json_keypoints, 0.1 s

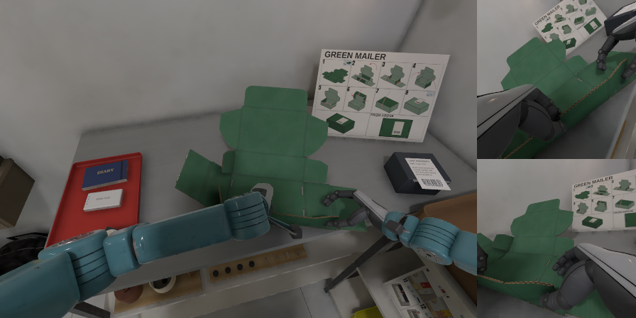R 436 -246 858, 10 76 -64, 99 -14 0, 49, tips 15 14 125, 21 78 125, 4 78 125. L 423 -70 874, 2 -14 -99, -99 15 -4, 0, tips 15 -37 124, 21 -48 123, 8 -49 124. Base. Head 0 48. Camera 129 1 1411, 67 0 -74, 0 -100 0
{"right": {"points": [423.7, -337.3, 935.1, 402.0, -241.3, 858.2, 470.5, -250.7, 858.3], "thumb": [15.2, 14.1, 124.6], "index": [20.7, 78.1, 125.0], "middle": [4.3, 78.3, 125.0]}, "left": {"points": [420.2, -53.1, 993.1, 413.0, -68.4, 873.9, 432.8, -71.3, 874.8], "thumb": [15.5, -37.0, 123.6], "index": [20.6, -48.3, 123.2], "middle": [8.0, -49.4, 124.3]}, "base": [0.0, 0.0, 0.000], "head": [0.002, 0.836]}

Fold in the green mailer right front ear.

{"right": {"points": [455.6, -327.2, 938.1, 434.5, -231.3, 861.2, 502.1, -240.6, 861.2], "thumb": [15.4, 14.9, 124.5], "index": [20.6, 78.3, 125.0], "middle": [4.4, 78.0, 125.0]}, "left": {"points": [420.3, -54.1, 984.2, 412.7, -68.8, 865.0, 432.4, -71.7, 865.7], "thumb": [19.3, -68.6, 107.8], "index": [19.5, -33.4, 114.8], "middle": [5.2, -39.1, 118.8]}}
